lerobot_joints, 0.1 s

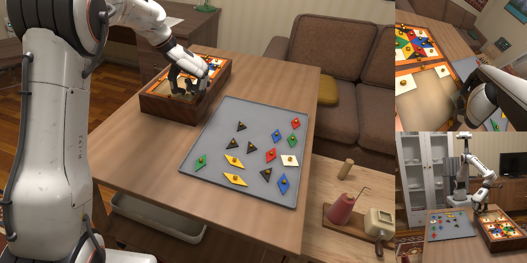R joints -1 27 85 -57 76 70, 702 -98 87, -1 7 -100, 24 -97 -7, 5, tips 24 47 155, 25 85 157, 9 61 105, -14 57 94, -30 55 85. Torso joints 342. Base. Camera -87 -218 578, 77 8 -63, 13 -99 3
{"j1.pos": -0.8, "j2.pos": 27.2, "j3.pos": 84.7, "j4.pos": -57.3, "j5.pos": 76.2, "j6.pos": 70.5, "grip.pos": 3, "thumb_x.pos": 24.2, "thumb_y.pos": 47.4, "thumb_z.pos": 155.2, "index_x.pos": 25.2, "index_y.pos": 85.5, "index_z.pos": 157.0, "middle_x.pos": 9.2, "middle_y.pos": 61.4, "middle_z.pos": 105.2, "ring_x.pos": -13.8, "ring_y.pos": 57.0, "ring_z.pos": 93.7, "little_x.pos": -29.9, "little_y.pos": 55.2, "little_z.pos": 84.9, "t1.pos": 342.2, "forward.pos": 0.0, "left.pos": 0.0, "turn_left.pos": 0.0}

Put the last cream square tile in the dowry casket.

{"j1.pos": 0.6, "j2.pos": 25.3, "j3.pos": 85.5, "j4.pos": -57.0, "j5.pos": 76.2, "j6.pos": 68.5, "grip.pos": 4, "thumb_x.pos": 24.3, "thumb_y.pos": 47.5, "thumb_z.pos": 155.2, "index_x.pos": 25.0, "index_y.pos": 85.2, "index_z.pos": 157.1, "middle_x.pos": 8.4, "middle_y.pos": 61.6, "middle_z.pos": 104.7, "ring_x.pos": -13.8, "ring_y.pos": 57.1, "ring_z.pos": 93.0, "little_x.pos": -29.5, "little_y.pos": 55.2, "little_z.pos": 84.9, "t1.pos": 342.2, "forward.pos": 0.0, "left.pos": 0.1, "turn_left.pos": 0.0}
